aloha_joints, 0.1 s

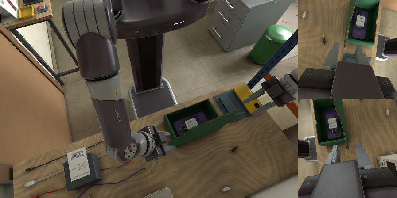R joints 5 65 3 73 -133 -56 46, 551 -98 1029, -4 61 -79, 100 8 1, 40. L joints 23 67 -8 87 -135 -56 38, 514 241 1031, 5 -61 -79, -100 -9 0, 40. Torso joints 884. Base. Camera 663 -179 1629, -44 9 -90, 27 96 -3
[0.404, 1.176, -0.132, 1.526, -2.360, -0.974, 0.669, 0.43, 0.093, 1.138, 0.060, 1.281, -2.318, -0.972, 0.811, 0.42, 0.884, 0.000, 0.000, 0.000]

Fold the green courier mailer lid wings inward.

[0.397, 1.182, -0.130, 1.522, -2.354, -0.968, 0.669, 0.43, 0.086, 1.140, 0.063, 1.282, -2.311, -0.964, 0.808, 0.42, 0.884, 0.000, 0.000, 0.000]
